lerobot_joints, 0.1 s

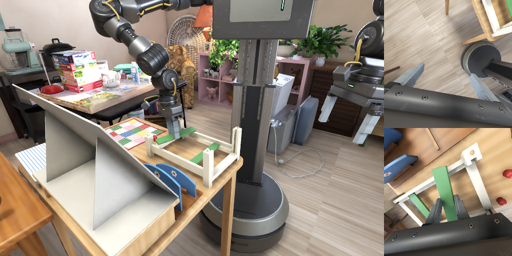R joints 76 42 -119 113 -48 -25 10, 402 -256 100, 8 12 -99, -61 -78 -15, 30. L joints 95 41 -118 115 -57 -7 97, 473 244 231, 8 -15 -99, -89 -45 0, 110. Torso joints 828. Base. Camera 1055 44 491, -84 -29 -46, -31 95 -3
{"right_j1.pos": 75.5, "right_j2.pos": 42.0, "right_j3.pos": -119.4, "right_j4.pos": 113.2, "right_j5.pos": -47.5, "right_j6.pos": -25.4, "right_j7.pos": 10.4, "right_grip.pos": 27, "left_j1.pos": 95.4, "left_j2.pos": 40.8, "left_j3.pos": -117.6, "left_j4.pos": 114.9, "left_j5.pos": -56.5, "left_j6.pos": -7.4, "left_j7.pos": 97.2, "left_grip.pos": 100, "t1.pos": 828.2, "forward.pos": 0.0, "left.pos": 0.0, "turn_left.pos": 0.0}

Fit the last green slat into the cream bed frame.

{"right_j1.pos": 75.6, "right_j2.pos": 41.1, "right_j3.pos": -120.6, "right_j4.pos": 113.0, "right_j5.pos": -47.5, "right_j6.pos": -23.5, "right_j7.pos": 2.2, "right_grip.pos": 0, "left_j1.pos": 95.4, "left_j2.pos": 40.8, "left_j3.pos": -117.6, "left_j4.pos": 114.9, "left_j5.pos": -56.5, "left_j6.pos": -7.5, "left_j7.pos": 97.2, "left_grip.pos": 100, "t1.pos": 828.4, "forward.pos": 0.0, "left.pos": 0.0, "turn_left.pos": 0.0}
